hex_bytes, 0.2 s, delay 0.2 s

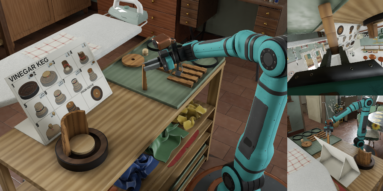R 11 803 1292, -95 27 -16, 17 0 -99, 25. Camera 938, 0 60 80, 100 0 0

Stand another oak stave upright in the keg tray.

8017FB7FF8008008008F9
